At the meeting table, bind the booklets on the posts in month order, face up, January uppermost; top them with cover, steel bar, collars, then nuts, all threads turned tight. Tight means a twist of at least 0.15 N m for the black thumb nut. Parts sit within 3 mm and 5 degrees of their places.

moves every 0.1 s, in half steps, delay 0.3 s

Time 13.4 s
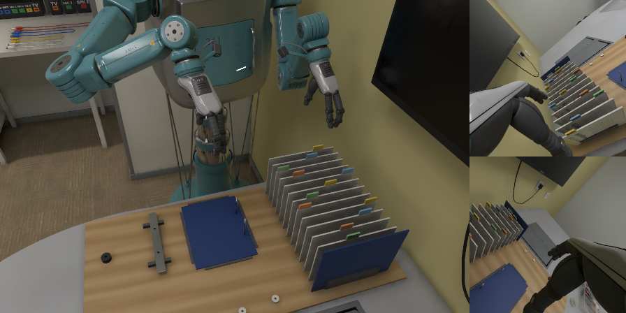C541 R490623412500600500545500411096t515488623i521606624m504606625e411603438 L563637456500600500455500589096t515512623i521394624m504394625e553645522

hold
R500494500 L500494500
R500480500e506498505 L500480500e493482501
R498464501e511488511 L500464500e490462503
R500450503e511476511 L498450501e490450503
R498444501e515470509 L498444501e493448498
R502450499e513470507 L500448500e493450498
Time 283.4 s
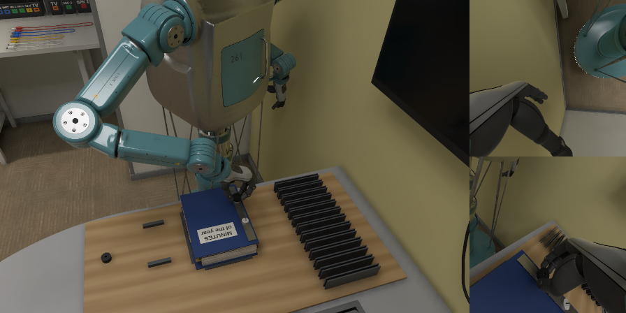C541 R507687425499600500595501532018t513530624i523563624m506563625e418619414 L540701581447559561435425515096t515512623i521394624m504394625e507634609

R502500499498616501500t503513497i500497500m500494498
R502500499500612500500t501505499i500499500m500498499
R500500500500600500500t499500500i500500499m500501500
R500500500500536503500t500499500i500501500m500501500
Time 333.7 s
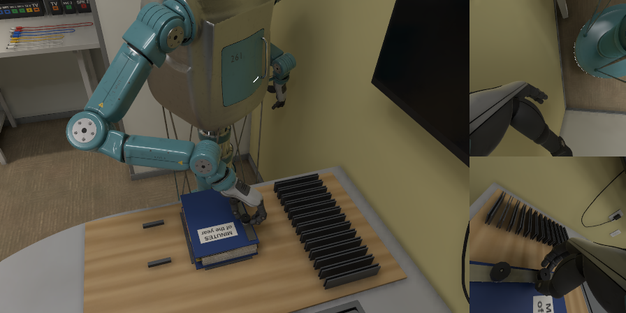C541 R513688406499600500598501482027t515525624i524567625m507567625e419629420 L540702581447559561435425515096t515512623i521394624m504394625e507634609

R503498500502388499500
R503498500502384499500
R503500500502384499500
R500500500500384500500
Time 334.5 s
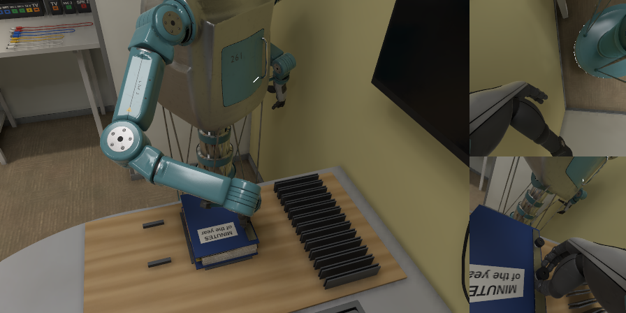C541 R513688406501600500520499598027t515525624i524567625m507567625e447626405 L540702581447559561435425515096t515512623i521394624m504394625e507634609

R499500498498560501500t500503499i500499500m499500500e458496497
R497502500498600501500t501508498i499497499m499497499
R499502498498612501500t502514496i499495498m499494498
R500500500500614500500i499494498
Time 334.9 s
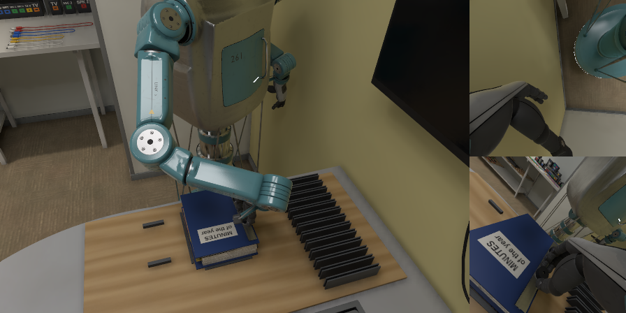C541 R513687406501600501466500594021t515529624i524565625m507564625e459627404 L541702581447559561435425515096t515512623i521394624m504394625e507634609

R500500500502614499500t502514496i499493498m500493498
R500500500502612499500
R500500500500610500500
R501502502500604500500e438474518
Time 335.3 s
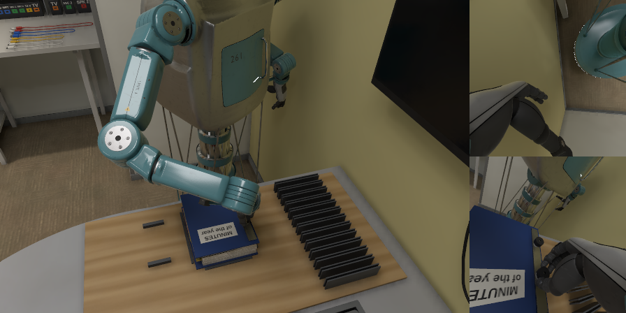C541 R513688405500600499545501589018t514531624i524564625m506563625e441625406 L540702581447559561435425515096t515512623i521394624m504394625e507634609

R502500503500596497500e449512539
R502500503500598497500e461562573
R504502502500604500500e477596598
R503500500500612500500
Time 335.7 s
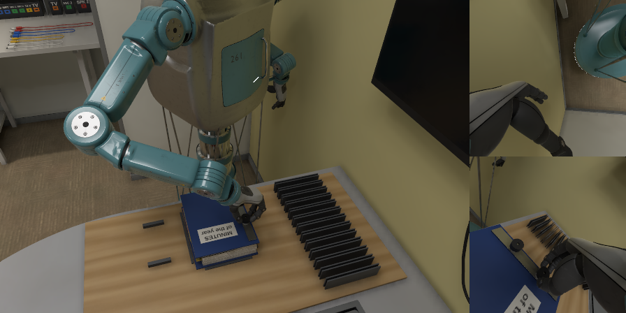C541 R513688405499600499592501540017t514531624i524564625m506563625e424619409 L540702581447559561435425515096t515512623i521394624m504394625e507634609

R502500499500616500500
R502500499500614500500t502508498i499497499m500497499
R502500499498606501500t499500500i500499500m500499500
Rt500499500i500501500m500501500
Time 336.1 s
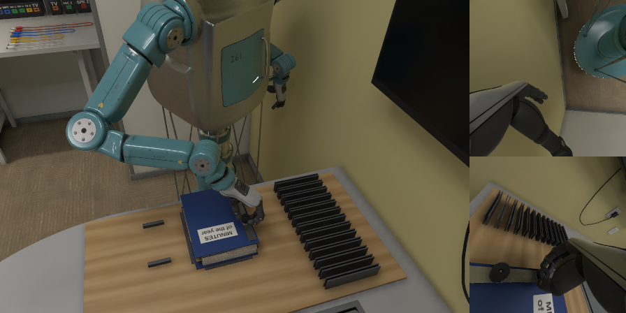C541 R513688406499600500592500460017t513531624i524563624m506562625e419635427 L540702581447559561435425515096t515512623i521394624m504394625e507634609

R503500500500482500500t500499500i500502500m500502500
R502502499500422500500t501499500i500503500m500503500
R500502500500394500500t501499500i500502500
R500502500501388502500i500499500
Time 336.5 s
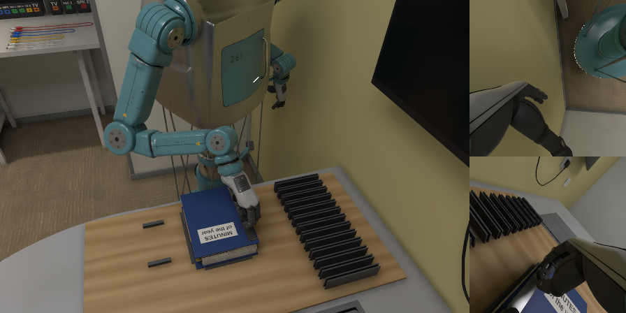C541 R513687406500600500548500412019t512529624i524564625m506563625e431652446 L540702581447559561435425515096t515512623i521394624m504394625e507634609

R500500500503390500500i500499500
R500500500503396500500
R499500498502402499500e531416413
R498500494500404500500m500501500
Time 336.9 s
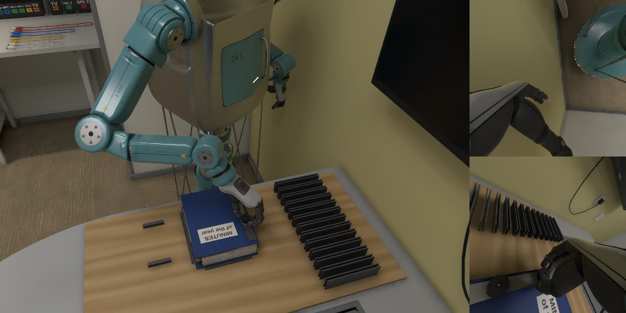C541 R513688406500600499587500451024t514527624i524566625m506566625e419635427 L540702581447559561435425515096t515512623i521394624m504394625e507634609

R498500491500398500500
R503500500503388500500i500501500
R501498502503384498500
R503498500502384499500
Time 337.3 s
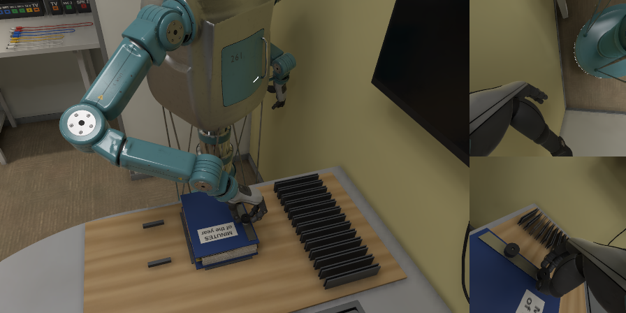C541 R513688405499600499595501530024t514526624i524565625m506566625e424619409 L540702581447559561435425515096t515512623i521394624m504394625e507634609

R503498500500386500500t501500500i500501500m500501500
R503498500498386501500t502503500i500500501m501498500
R500500500498390501500t502505500i500497501m501495500
R499500498498406501500m500495500
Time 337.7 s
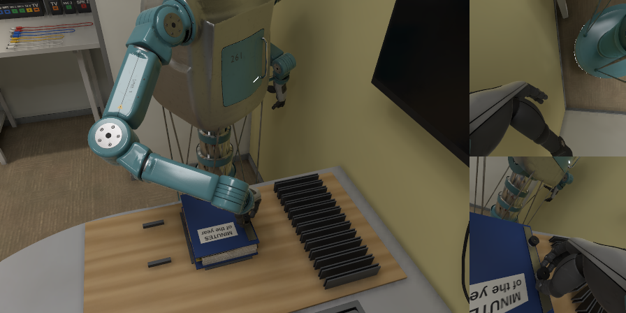C541 R513688406501600500544500590025t513526624i524566625m506567625e441625406 L540702581447559561435425515096t515512623i521394624m504394625e507634609

R500500500498472501500t500502500i500499500m500500499
R500502500500546503500t500507498i499498499m500499499e469496499
R499502498498594501500t501513496i499495498m500496498
R497502500500610500500t502515495i499494498m499495498
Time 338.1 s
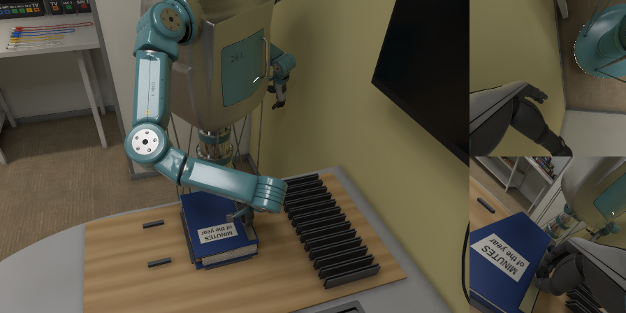C541 R513687406501600501469500595020t516529625i524565626m507564625e459627404 L540702581447559561435425515096t515512623i521394624m504394625e507634609

R498500501500616500500t503515496i499492498m499493498
R498500501500616500500
R498500501500616500500
R498502501500616500500
